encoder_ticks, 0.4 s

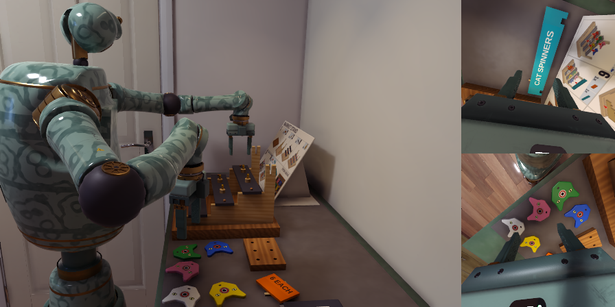R joints 51 70 -55 141 117 -119 -44, 297 -273 137, 0 1 -100, 49 87 1, 75. L joints 81 38 -69 58 114 -117 -38, 589 348 152, 0 0 -100, 100 -9 0, 63. Torso joints 395. Base. Camera 202 -1038 504, 24 94 -24, 97 -24 2
2632,2843,1425,3657,3376,698,1547,75,2971,2476,1262,2712,3340,719,1615,63,395,0,0,2048

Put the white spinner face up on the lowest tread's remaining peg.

2481,3045,1451,3622,3217,967,1295,75,2972,2475,1262,2710,3339,718,1614,63,394,0,0,2048
